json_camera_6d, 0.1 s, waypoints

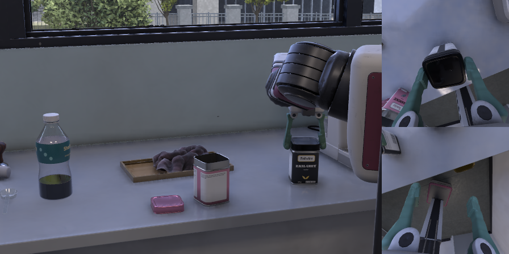R 518 -38 1455, 1 97 25, 96 7 -29, 100. L 299 43 1604, 1 97 26, 100 0 -2, 78. Camera 1392, -1 -97 -25
{"right": {"position": [0.518, -0.038, 1.455], "rotation": [0.294, -0.242, 0.925, 0.956, 0.068, -0.286], "gripper": 0.100}, "left": {"position": [0.299, 0.043, 1.604], "rotation": [0.013, -0.261, 0.965, 1.000, -0.005, -0.015], "gripper": 0.078}}

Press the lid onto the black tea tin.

{"right": {"position": [0.519, -0.037, 1.461], "rotation": [0.295, -0.236, 0.926, 0.956, 0.066, -0.287], "gripper": 0.100}, "left": {"position": [0.299, 0.044, 1.604], "rotation": [0.013, -0.252, 0.968, 1.000, -0.010, -0.016], "gripper": 0.060}}
